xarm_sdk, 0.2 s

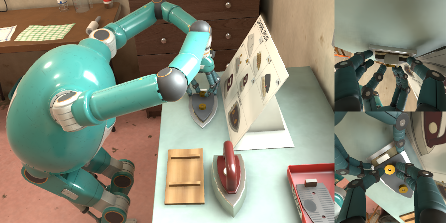R 495 21 49, 0 0 -100, 87 -50 0, 25, tips 0 -21 145, 12 20 146, -12 21 147. L 492 51 25, -4 -79 -61, 100 0 -7, 75, tips 0 46 145, 12 -46 147, -12 -46 147. Base. Camera 495 -1163 830, -10 80 -59, 99 5 -9
right.set_servo_cartesian([494.7, 20.8, 49.1, 179.9, 0.1, 60.2])
right.set_gripper_position(166)
right.move_thumb(0.0, -21.2, 145.4)
right.move_index(11.5, 20.4, 146.3)
right.move_middle(-11.5, 20.8, 147.0)
left.set_servo_cartesian([491.7, 50.8, 24.8, -173.7, 52.5, 94.8])
left.set_gripper_position(504)
left.move_thumb(0.0, 46.1, 145.3)
left.move_index(11.5, -46.0, 146.9)
left.move_middle(-11.5, -45.6, 146.8)
base.move(0.0, 0.0, 0.0)

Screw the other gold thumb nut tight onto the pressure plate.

right.set_servo_cartesian([495.1, 19.9, 49.1, 179.9, 0.1, 88.7])
right.move_thumb(0.0, -21.4, 145.5)
right.move_index(11.5, 19.9, 146.4)
right.move_middle(-11.5, 20.9, 147.0)
left.set_servo_cartesian([489.2, 51.3, 15.6, -171.5, 51.7, 96.3])
left.set_gripper_position(507)
left.move_thumb(0.0, 46.2, 146.2)
left.move_index(11.5, -46.5, 146.7)
